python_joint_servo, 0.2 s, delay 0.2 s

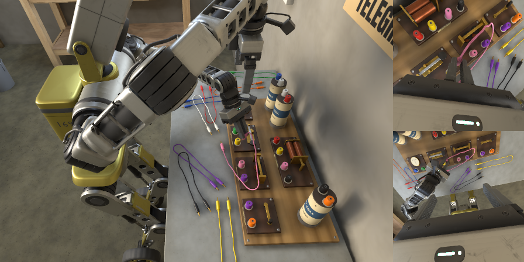R joints 139 11 -111 72 -42 98 -126, 425 -41 449, 0 0 -100, 0 -100 0, 110. L joints 51 28 -57 106 52 -76 12, 480 22 128, 35 -42 -84, -77 -63 0, 10. Torso joints 410. Base. Camera 291 -582 845, 1 66 -75, 100 -4 -2
right.servo_j([2.428, 0.201, -1.944, 1.249, -0.736, 1.713, -2.197])
right.gripper.move(0.110)
left.servo_j([0.888, 0.490, -1.000, 1.854, 0.908, -1.331, 0.208])
left.gripper.move(0.010)
torso.move(0.410)
base.move(0.000, 0.000, 0.000)

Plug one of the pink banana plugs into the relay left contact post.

left.servo_j([0.905, 0.159, -1.028, 1.529, 0.355, -1.260, 0.691])
left.gripper.move(0.000)
